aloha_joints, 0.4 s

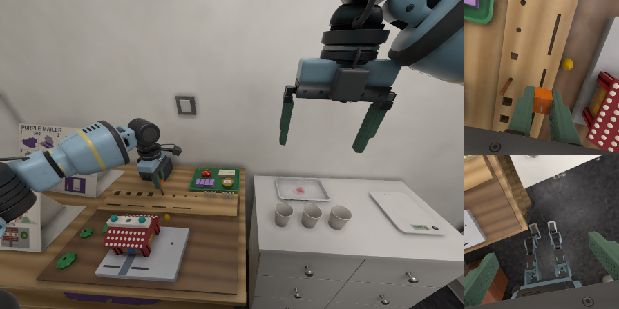R joints 127 18 -72 85 -69 115 -105, 426 -72 442, 0 0 -100, 0 -100 0, 110. L joints 97 51 -82 79 84 -91 -54, 549 379 149, 1 1 -100, -99 -16 -1, 19. Torso joints 487. Base. Camera 141 19 580, 82 18 -54, 21 -98 0
[1.696, 0.892, -1.423, 1.379, 1.469, -1.590, -0.936, 0.17, 2.215, 0.319, -1.257, 1.485, -1.208, 2.010, -1.833, 1.00, 0.487, 0.000, 0.000, 0.000]

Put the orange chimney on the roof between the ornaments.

[1.677, 1.152, -1.370, 1.817, 1.523, -1.645, -0.758, 0.10, 2.214, 0.320, -1.258, 1.486, -1.209, 2.010, -1.833, 1.00, 0.487, 0.000, 0.000, 0.000]
